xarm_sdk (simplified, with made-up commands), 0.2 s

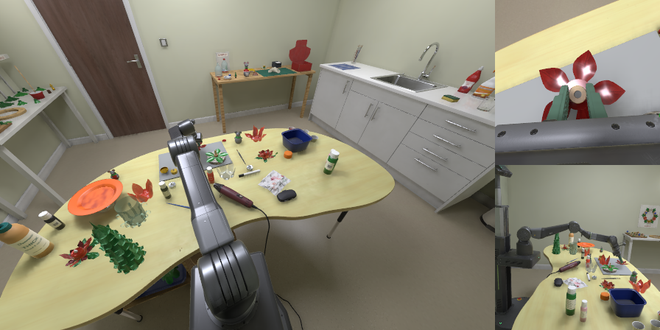R 940 122 61, 50 -6 -87, -12 -99 0, 24. Base. Camera -83 -16 738, 73 -15 -66, -20 -98 0
arm.set_servo_cartesian([939.7, 122.4, 60.9, 179.9, -30.0, -6.8])
arm.set_gripper_position(187)
base.move(0.0, 0.0, 0.0)

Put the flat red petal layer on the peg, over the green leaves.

arm.set_servo_cartesian([931.8, 113.8, 95.8, 179.9, -30.0, -6.8])
arm.set_gripper_position(170)
base.move(-0.1, -0.2, 0.0)
